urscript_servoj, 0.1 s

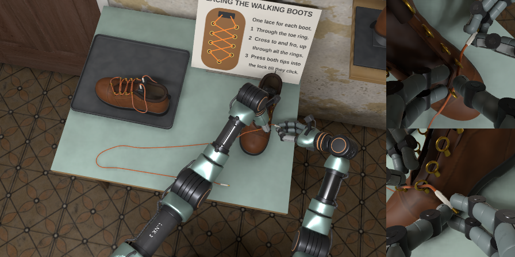R joints 57 1 55 52 -90 49, 717 -69 837, 23 78 -58, 82 -48 -31, 0, tips 0 -7 145, 12 8 147, -12 3 145. L joints 76 -18 37 7 -102 66, 700 2 871, 14 -25 -96, -68 -73 9, 4, tips 0 11 145, 12 -10 146, -12 -10 147. Torso joints 491. Base. Camera 131 58 2144, 34 11 -93, 34 -94 1
servoj([0.9896, 0.0257, 0.9553, 0.9136, -1.5788, 0.8521]) # right
rq_move(255) # right
set_thumb([0.000, -0.007, 0.145]) # right
set_index([0.012, 0.008, 0.147]) # right
set_middle([-0.012, 0.003, 0.145]) # right
servoj([1.3299, -0.3067, 0.6531, 0.1268, -1.7793, 1.1579]) # left
rq_move(247) # left
set_thumb([0.000, 0.011, 0.145]) # left
set_index([0.012, -0.010, 0.146]) # left
set_middle([-0.012, -0.010, 0.147]) # left
set_torso([0.491])
set_base([0.000, 0.000, 0.0000])

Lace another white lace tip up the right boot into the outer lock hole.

servoj([1.0157, 0.0388, 0.9299, 0.9208, -1.5801, 0.8534]) # right
set_thumb([0.000, -0.001, 0.142]) # right
set_index([0.012, 0.001, 0.144]) # right
set_middle([-0.012, 0.002, 0.144]) # right
servoj([1.3085, -0.2990, 0.7464, 0.1347, -1.8316, 1.1113]) # left
rq_move(207) # left
set_thumb([0.000, 0.024, 0.145]) # left
set_index([0.012, -0.023, 0.146]) # left
set_middle([-0.012, -0.022, 0.147]) # left
set_base([0.000, 0.000, -0.0002])
